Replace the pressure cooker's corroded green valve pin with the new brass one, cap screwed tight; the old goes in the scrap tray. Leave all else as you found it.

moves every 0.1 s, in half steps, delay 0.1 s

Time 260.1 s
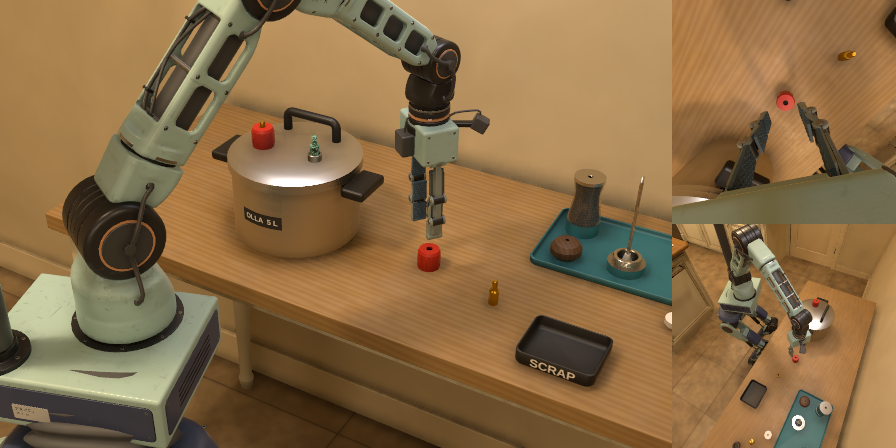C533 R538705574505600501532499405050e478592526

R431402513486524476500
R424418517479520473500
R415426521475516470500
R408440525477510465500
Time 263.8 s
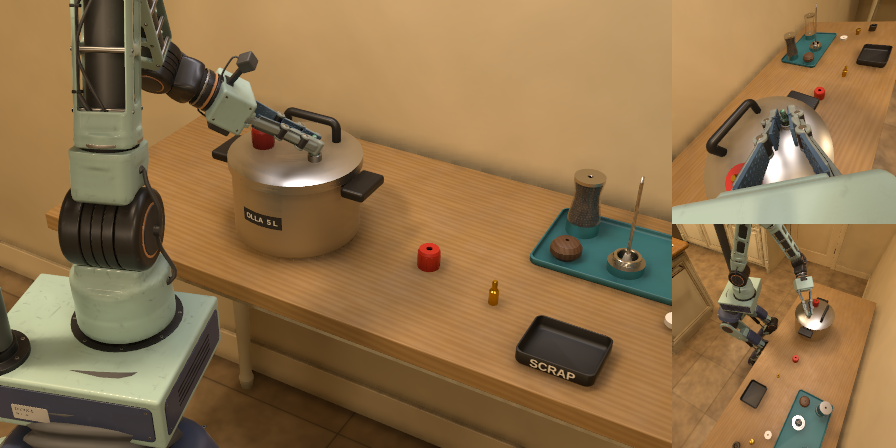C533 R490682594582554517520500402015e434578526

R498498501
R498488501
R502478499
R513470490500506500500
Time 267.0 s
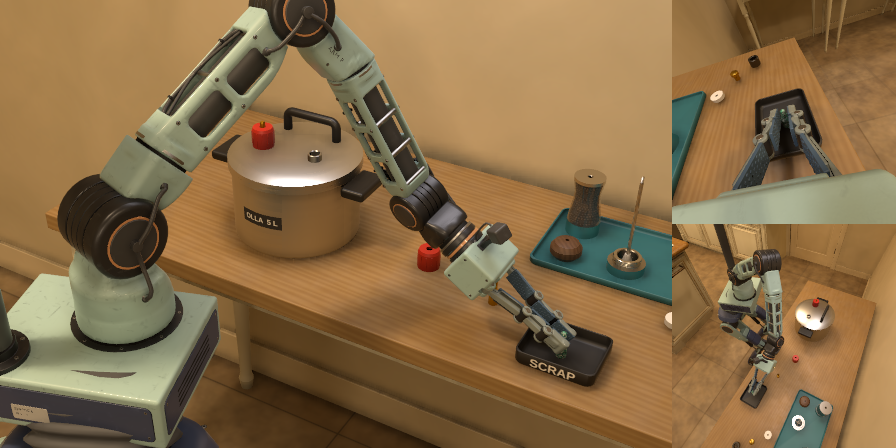C533 R583721515572554456447500415014e488609542

hold
hold
hold
hold
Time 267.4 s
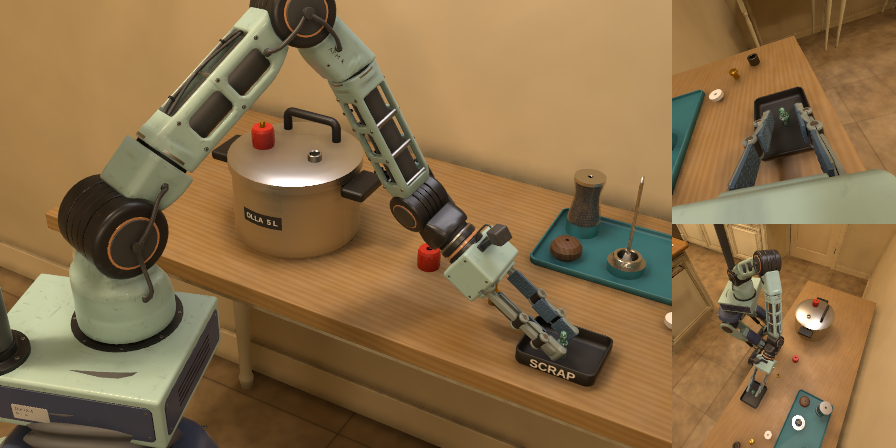C533 R583722515571554456447500415046e488609542

hold
R498492501
R493480504
R482460513
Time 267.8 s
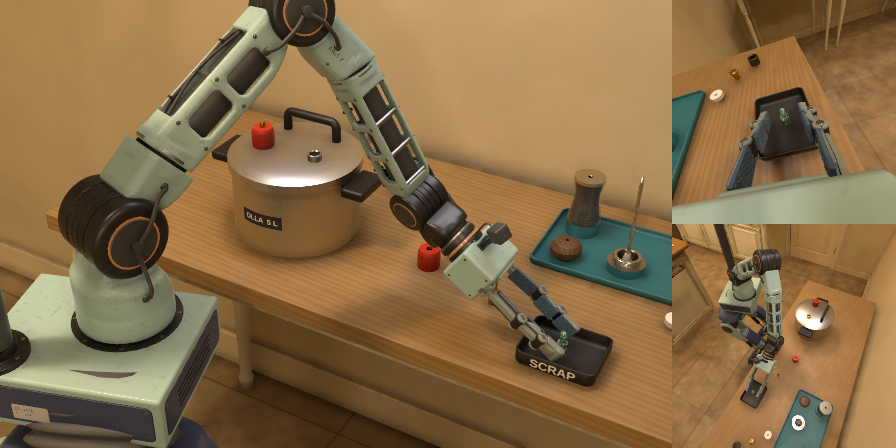C533 R582721515571555456447500415050e487608542

R469438523500498500500
R452436545500494500500e445442482
R430454570501488502500
R417472591502484503500
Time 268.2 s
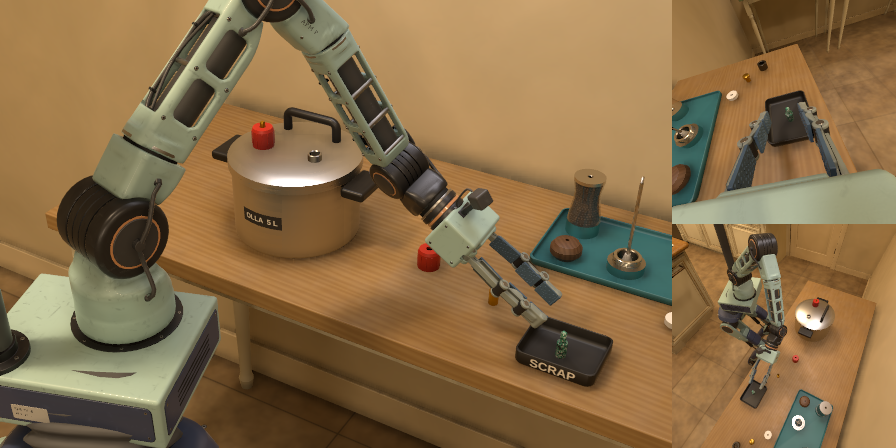C533 R574709523573555459450500413050e479599539

R412484602501482506500
R421500598501482506500
R438518588501484506500
R464530564501488506500
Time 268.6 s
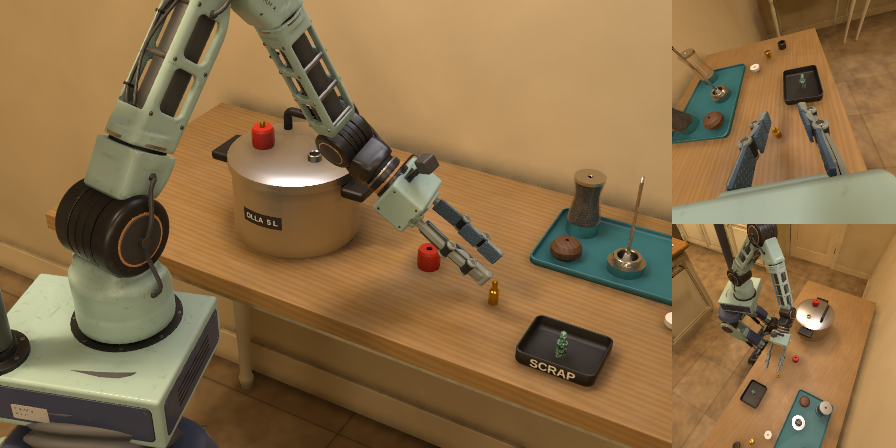C533 R556707544576558470463500407050e466591540

R492532530
R509524507
R509512499
hold
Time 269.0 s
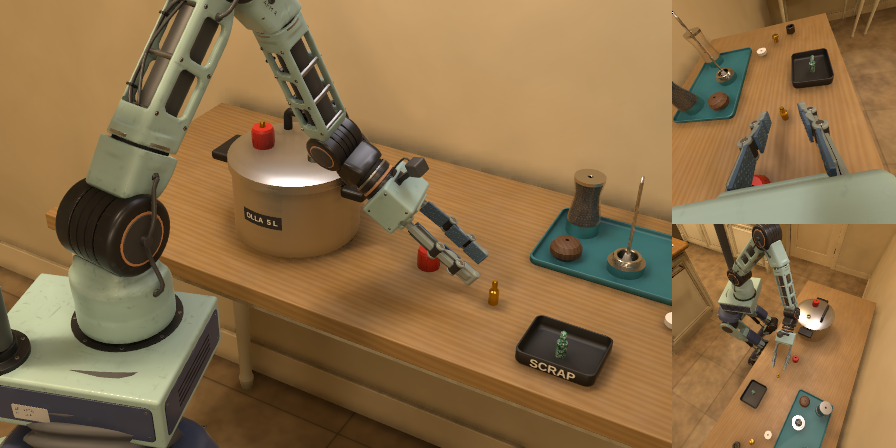C533 R554712550575560473466500406050e466594544

R500500500500498500500
hold
hold
hold
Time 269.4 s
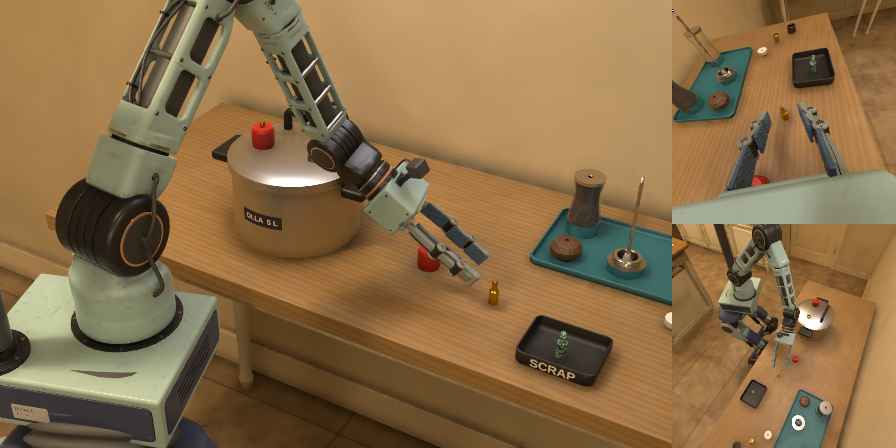C533 R554713550576560473467500406050e466594544

R511512498
R523524496
R531534493
R533536492
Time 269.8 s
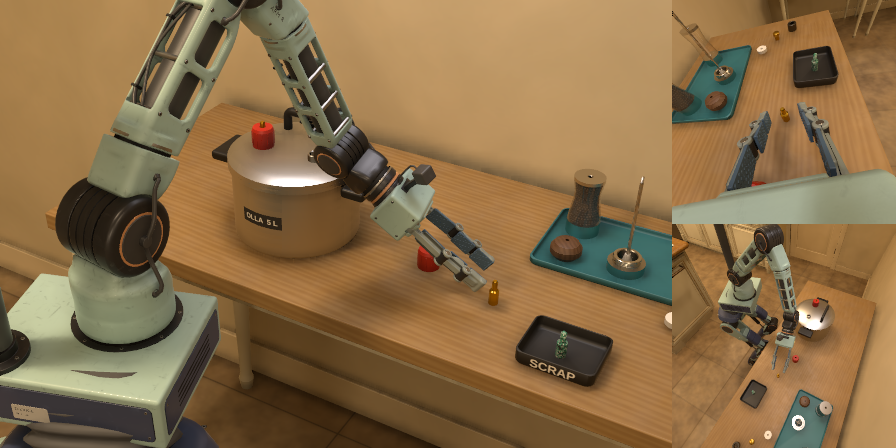C533 R557716549576560473467500406050e469596545

R525532492
R517522494
R508510498
hold
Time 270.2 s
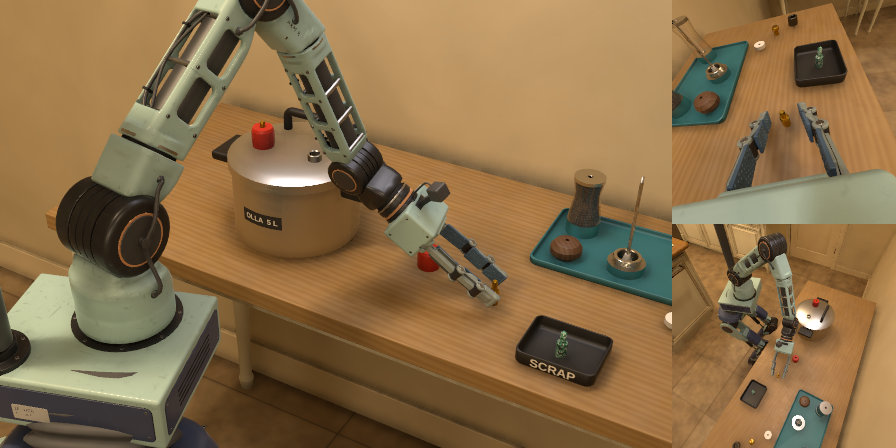C533 R562722548576560473467500406050e474602549

hold
hold
R500500500500500500460
R500500500500500500460
R500500500500500500460
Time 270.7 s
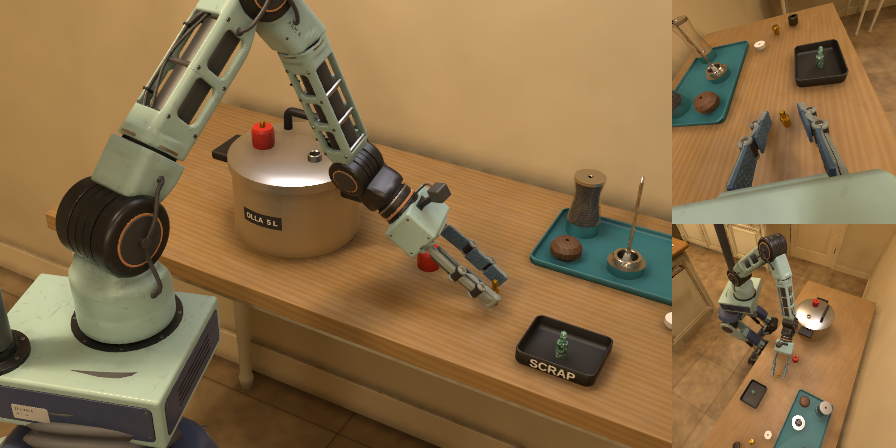C533 R563722548576560473467500406045e474602549

R500500500500500500460
hold
hold
hold
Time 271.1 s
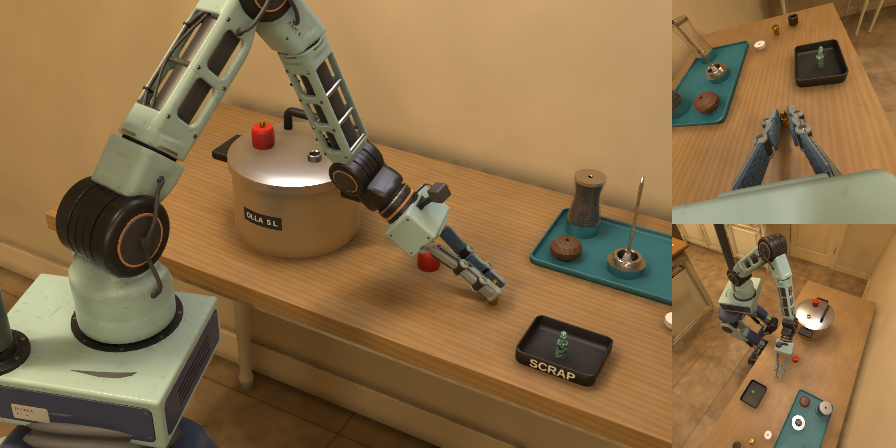C533 R563722548576560473467500406015e474602549

hold
R500492500
R500478500
R489456504
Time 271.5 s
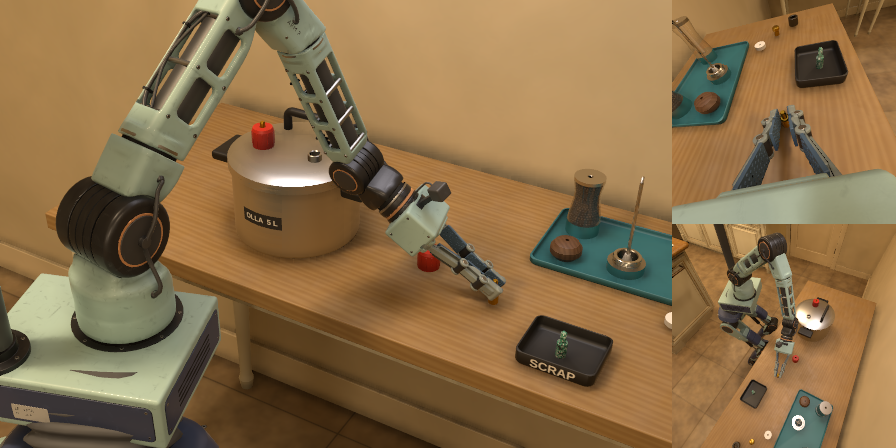C533 R563721548576560473467500406014e474602548

R468438517
R442426532
R417422545
R403422551496502500500
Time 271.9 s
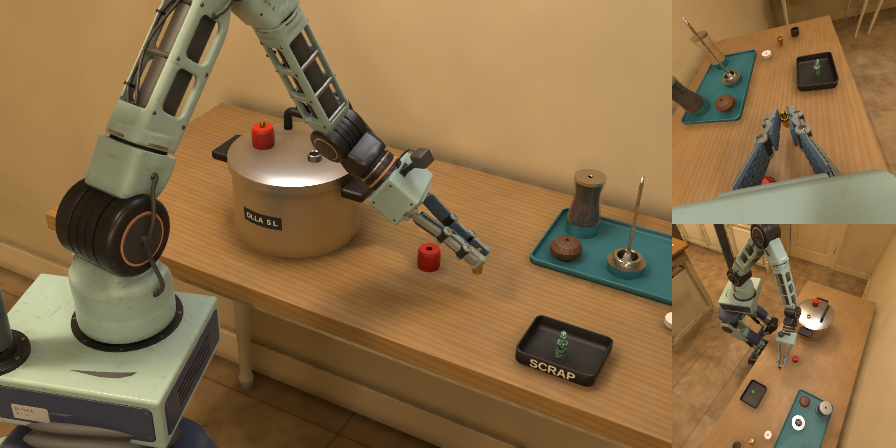C533 R553707552576560474467500406014e465593543

R396424553
R394426556497500502500
R393430555498498501500
R388432558498494501500
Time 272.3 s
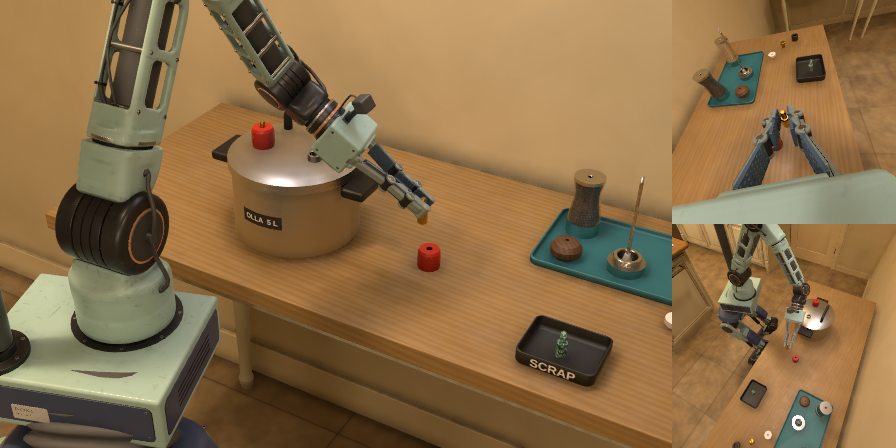C533 R531691564575560473468498405014e450583535

R387440556498490501500
R383444558500484500500
R379450559499480498500
R377456560500478500500
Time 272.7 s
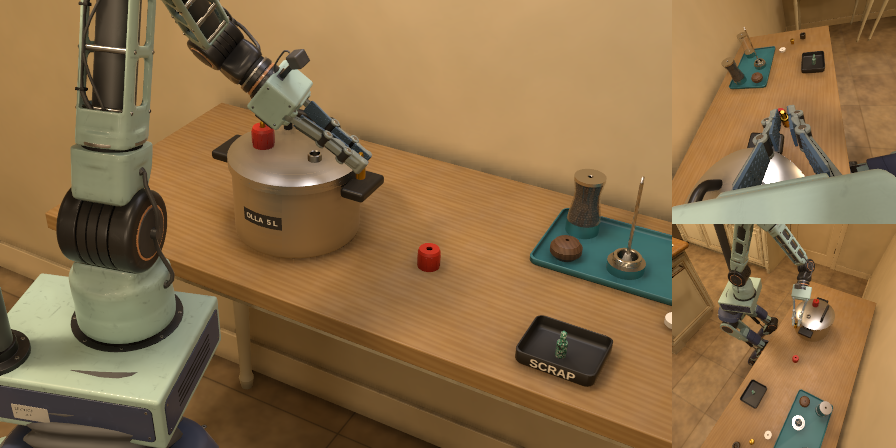C533 R506678576578560481477498403014e439578527

R376464562502474499500
R383476561503470501500
R400492560503470501500
R434510549501476502500
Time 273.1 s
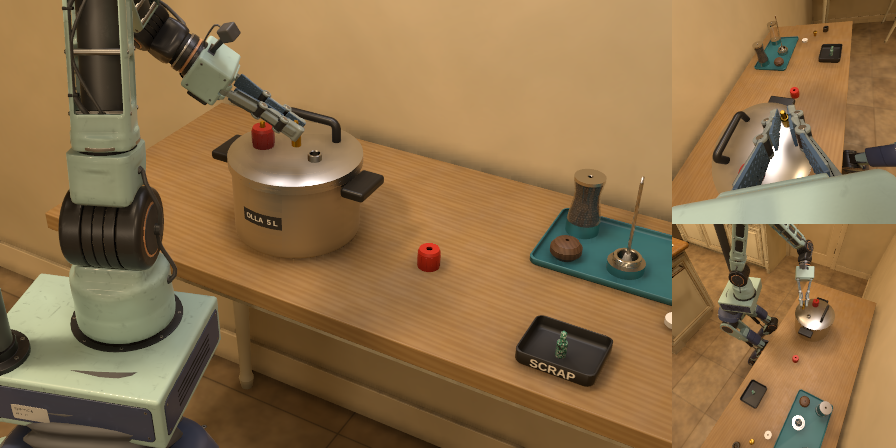C533 R481671588580560497497500400014e432576522

R478524529500486500500
R504524514
hold
R503502501
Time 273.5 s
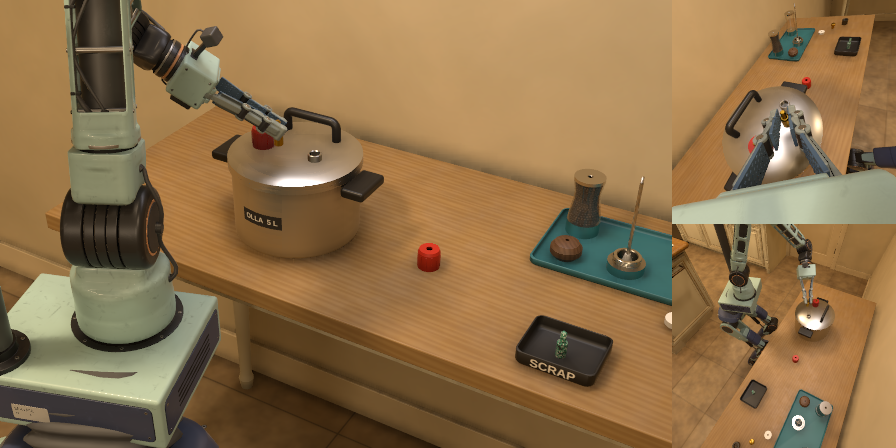C533 R476675594580560504506500400014e431577525

R502500499
hold
hold
hold
R514502501
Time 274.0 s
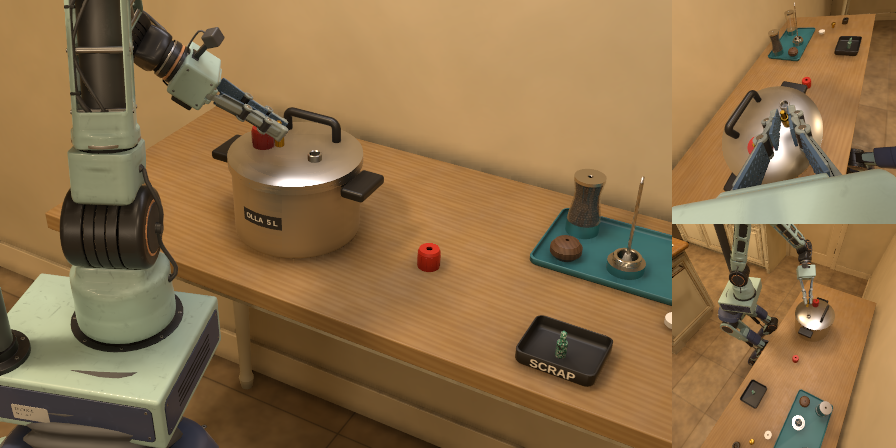C533 R476675594580560504506500400014e431577525

R533504501
R553506503
R560506504
R550508502
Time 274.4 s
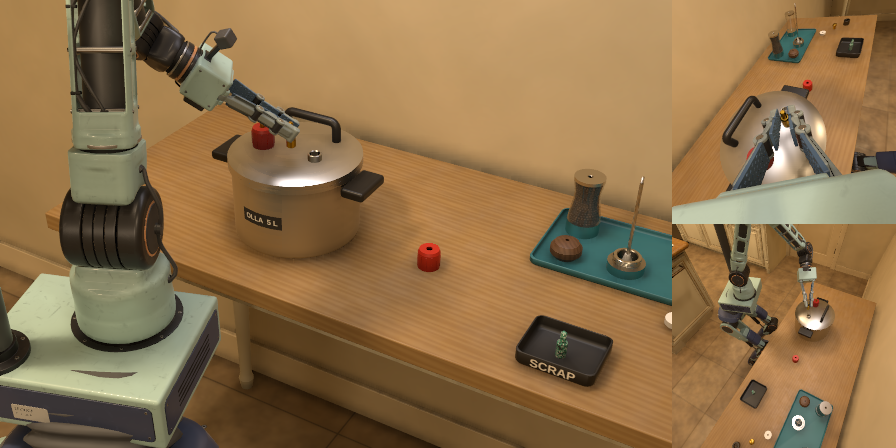C533 R483676594580560504506500400014e433577525

R533510501
R514512501
R504514500
R500516500
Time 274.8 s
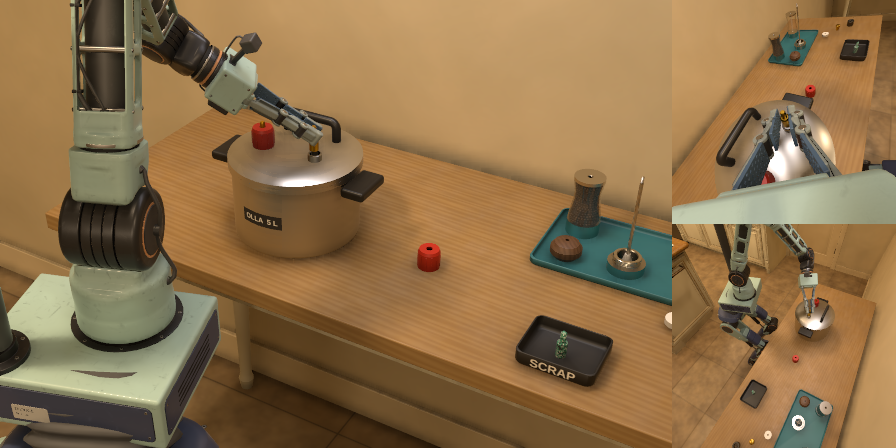C533 R491678595580560504506500400014e435578527

R500518500
R500516500
R500512500
hold
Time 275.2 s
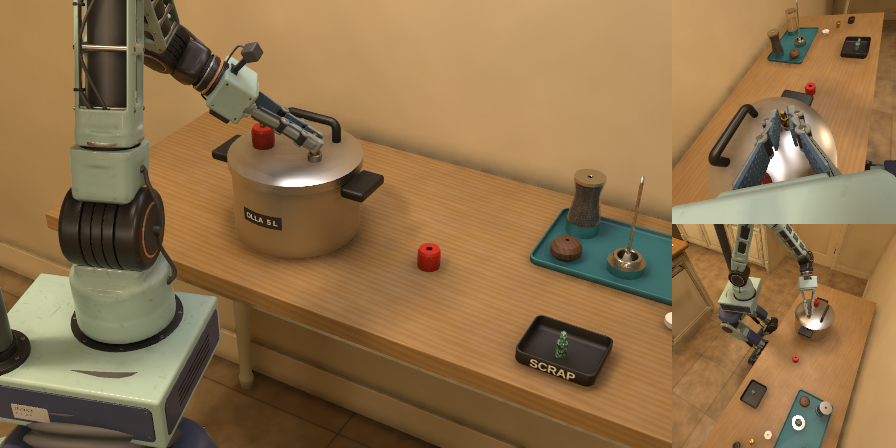C533 R491682595580560504506500400014e435579529

hold
R500504500501500502535
hold
hold
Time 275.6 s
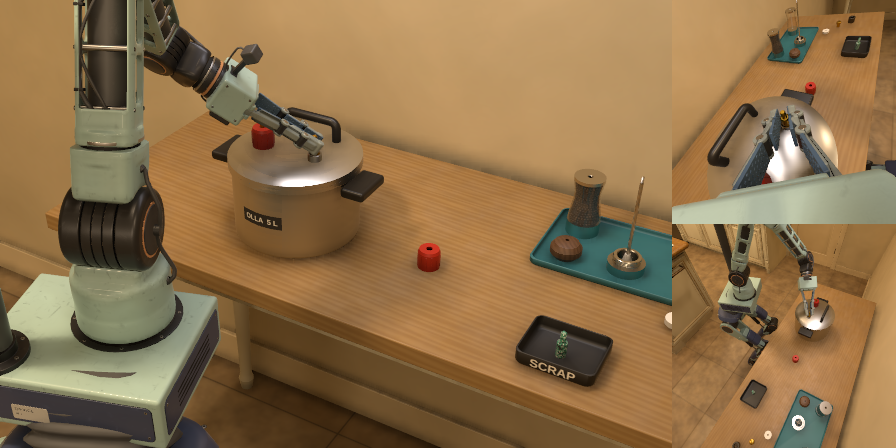C533 R491682595580560505506500400015e435579530

hold
hold
hold
R497498499
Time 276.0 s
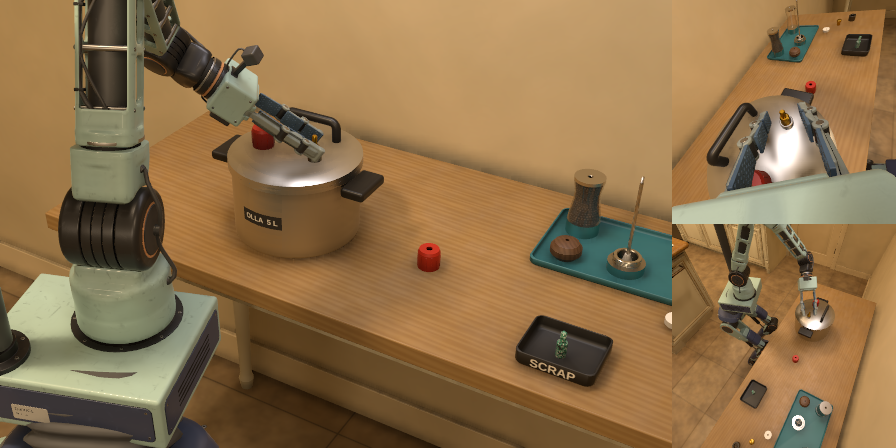C533 R491683595580560505506500400050e435579530

R495488499
R490474499
R486452499499502503500
R493440500498506508500
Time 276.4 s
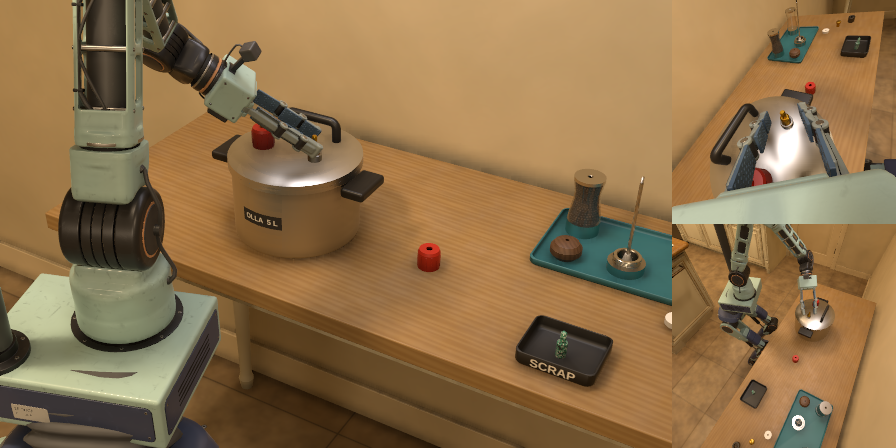C533 R490680595580560505506500400050e434578528

R536460497496520524500
R580490494494532541500
R605520488503532547500
R603536481515524545500
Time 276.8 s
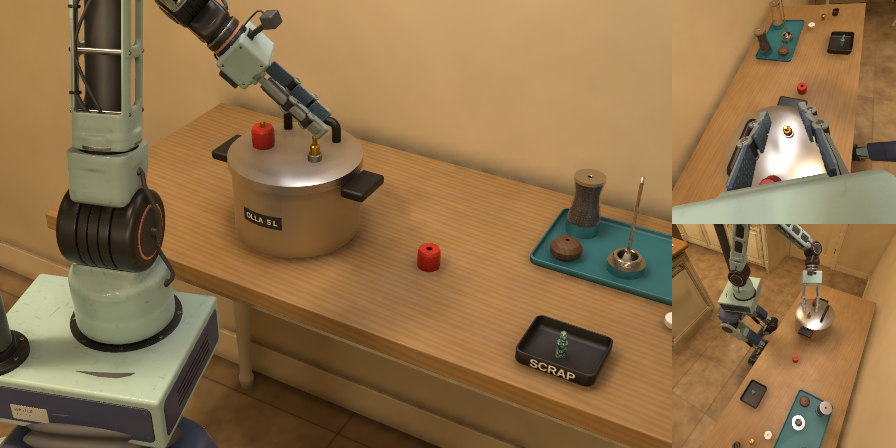C533 R497672594568573492492497400050e437577524

R596548470523514542500
R592558463527508542500
R584564457524502539500e567510483
R576568455518500538500
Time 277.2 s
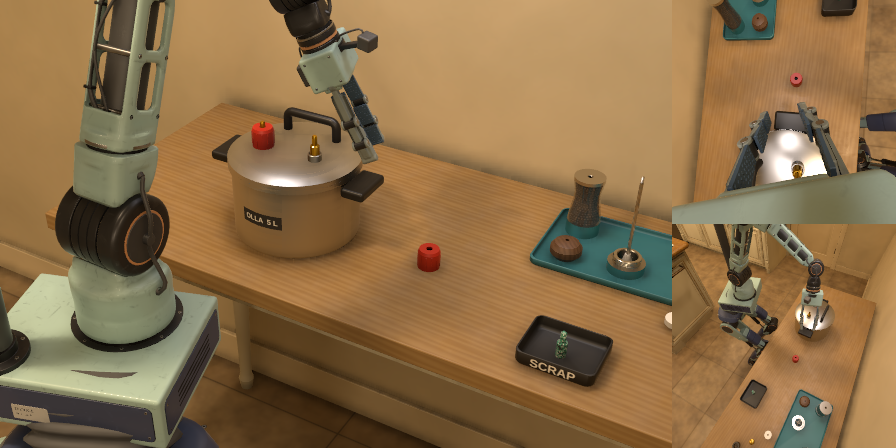C533 R518682588539592497479505402050e448579524

R573574454511500538500
R570578453503500536500
R560578460495500531500
R544572469493500523500
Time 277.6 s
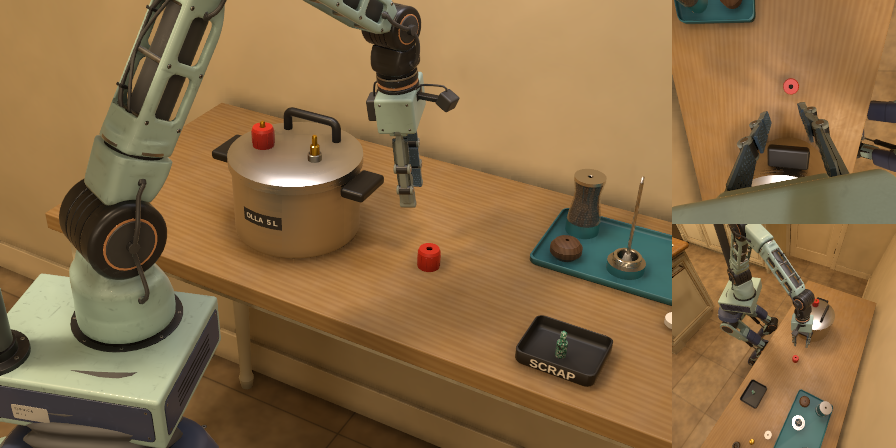C533 R534697578512599504477507403050e469586524

R525554483496500512500
R511536491498500504500
R502518496
hold
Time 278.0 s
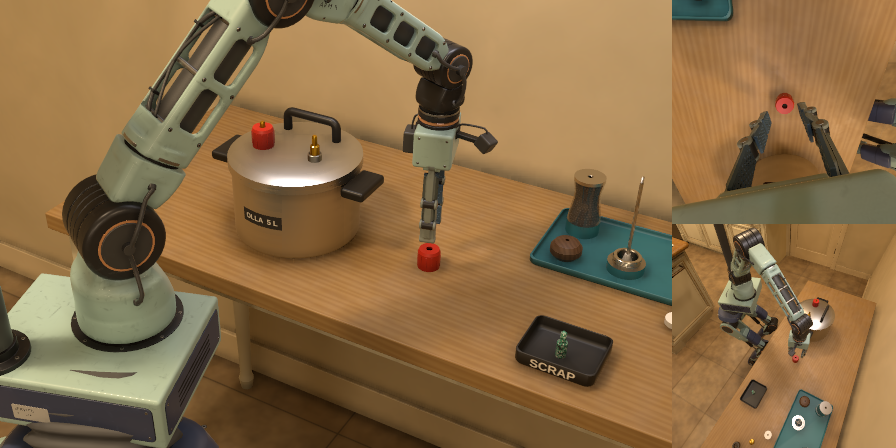C533 R541710573499600500476500403050e482595528

R500502500
hold
hold
R500514500
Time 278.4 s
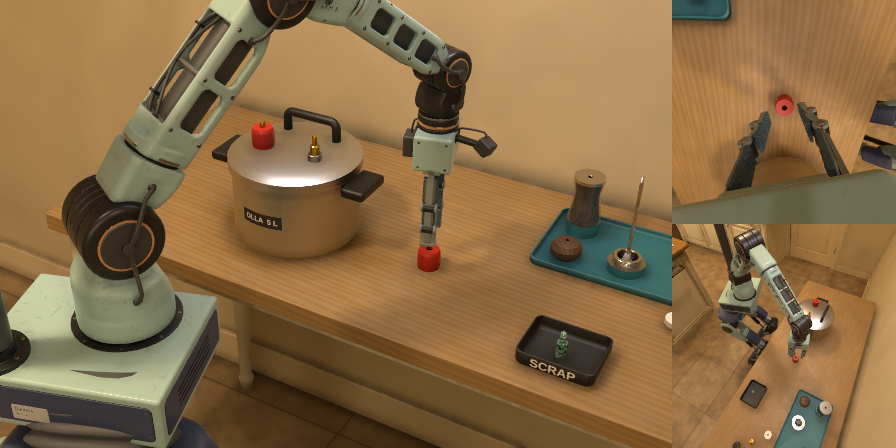C533 R541711573500600500476500403050e482595528

R502530499
R502544499
R502548499
R499540498
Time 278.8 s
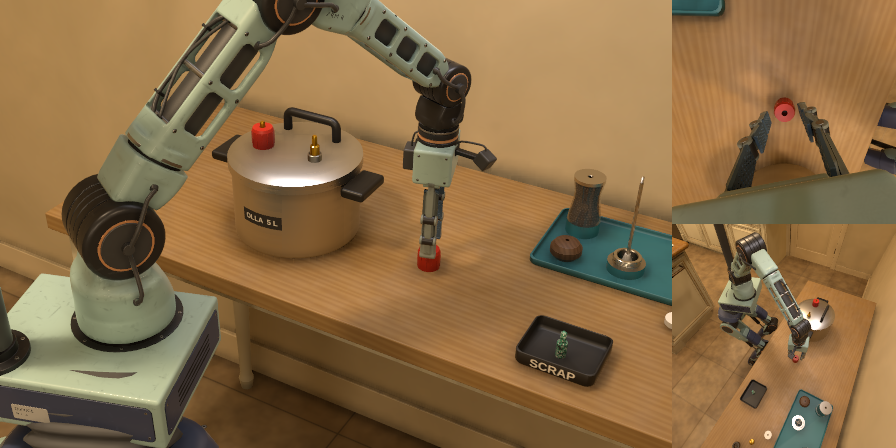C533 R541718573500600500476500403050e484597529

R499528498
R500514500
hold
hold
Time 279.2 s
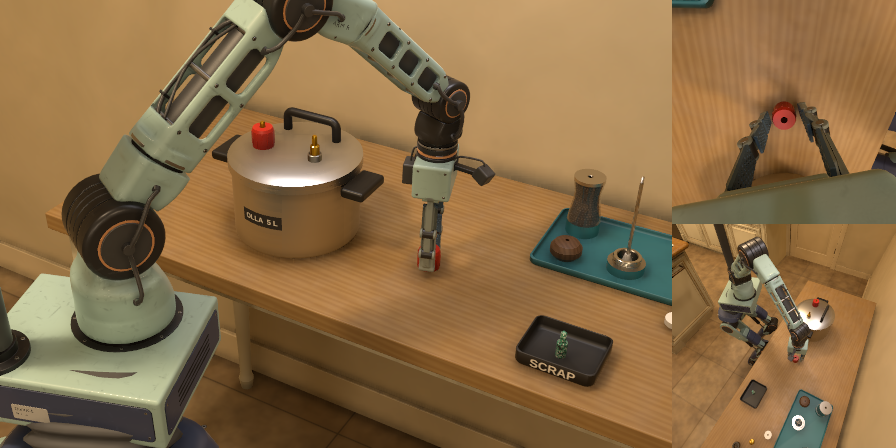C533 R541723573500600500476500403050e486600530

hold
R497500499500500500460
R498500501500500500460
R500500500500500500460
R500500500500500500463
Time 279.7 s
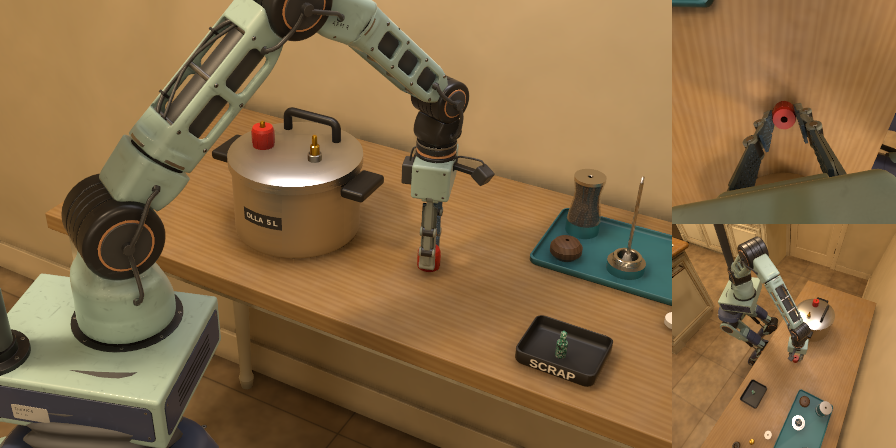C533 R541723573500600500476500403037e486600530

hold
hold
R500492500
R502478499
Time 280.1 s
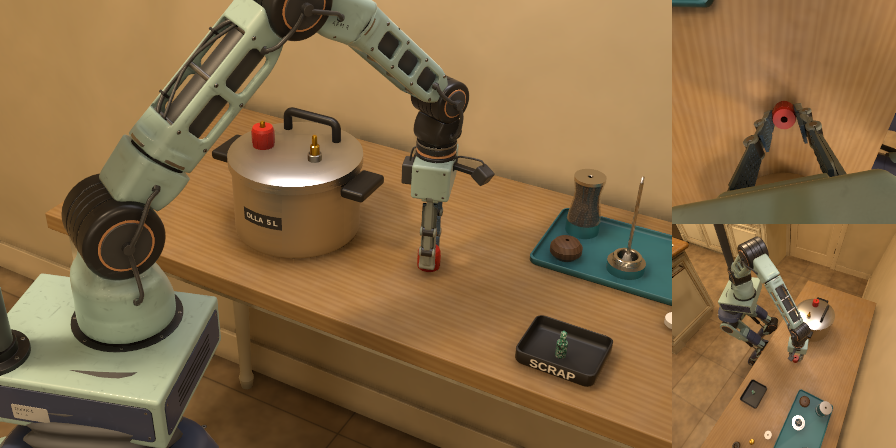C533 R541723573500600500476500403036e486600530

R496452500500496500500
R483426503500488500500
R465404504500478500500
R449390505498468501500
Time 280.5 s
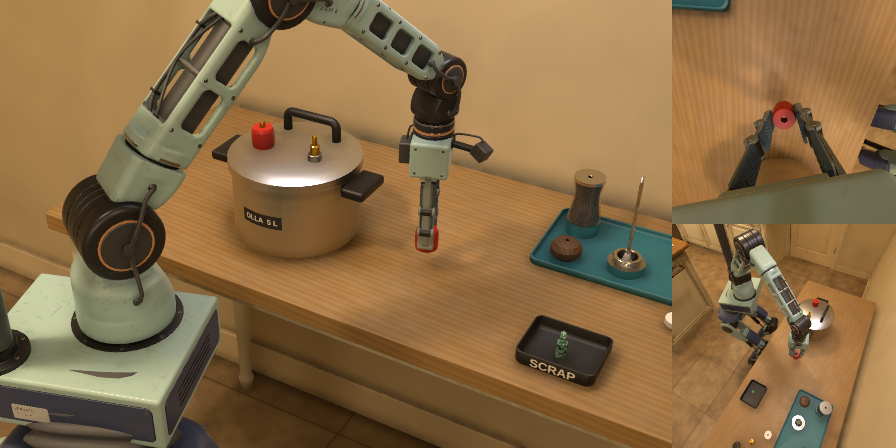C533 R539711573501600500482500402036e482595528

R437386507499460503500
R422392514499452503500
R409408519499446503500
R398422524499442503500
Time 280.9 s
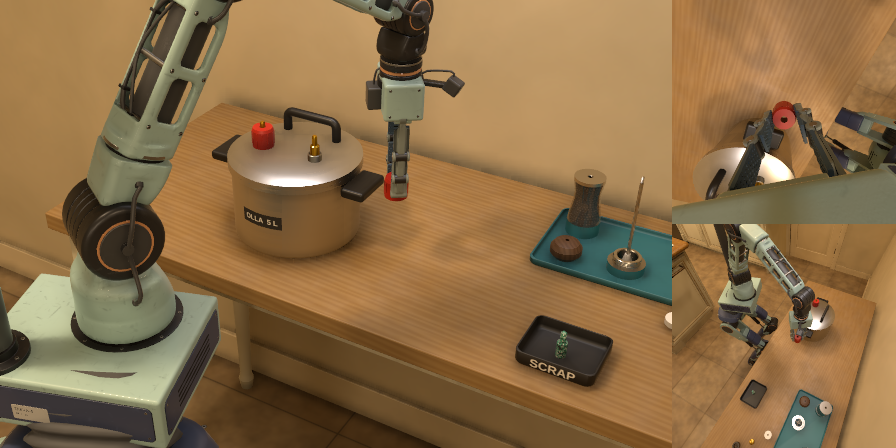C533 R524687575501600500514500401036e468584520

R392430530501438502500
R390440531500438500500
R394450533498438501500
R409460536499444503500
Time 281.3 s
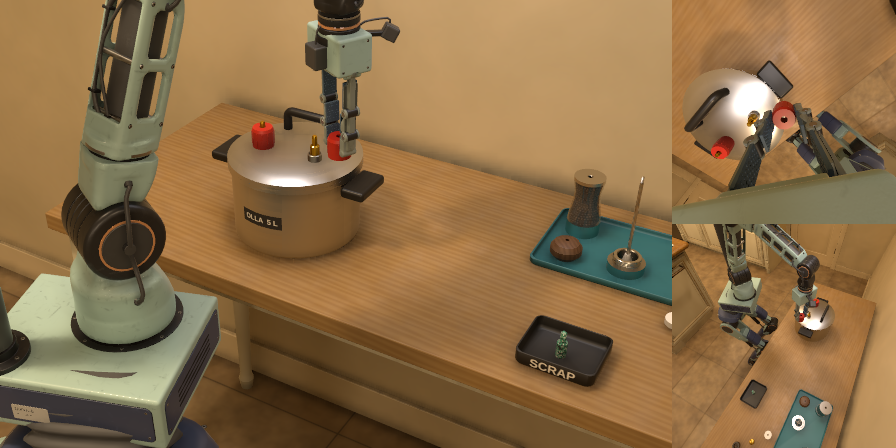C533 R501673581501600500556499417036e452577514

R434476535499456503500
R466496529501474502500
R490506522501488502500
R500504512501496502500
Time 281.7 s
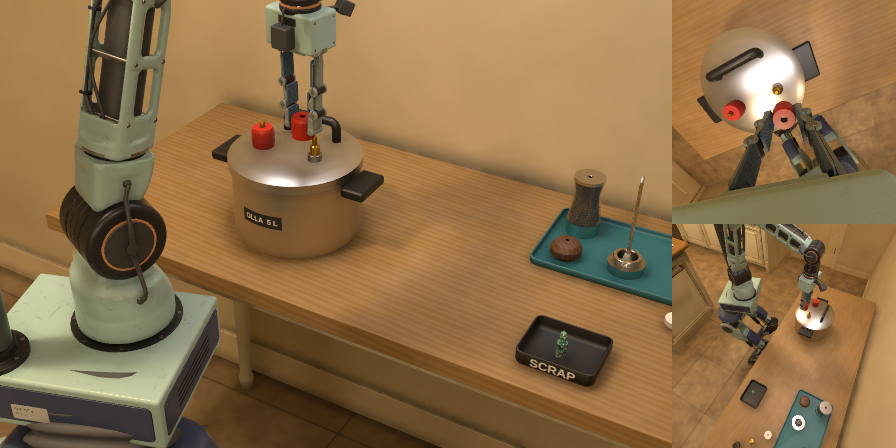C533 R489669588500600500577500436036e447576514

hold
hold
hold
hold
R508502509
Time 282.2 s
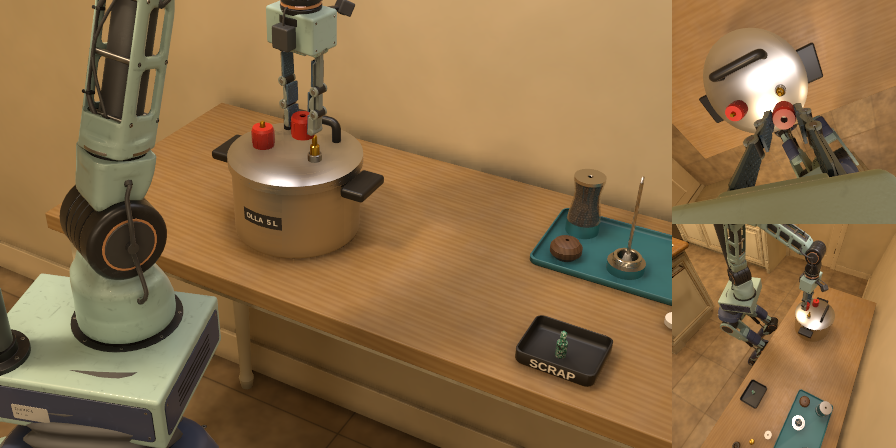C533 R489669589500600500578500437036e448576515

R516506519
R520516525
R521526527
R512538516
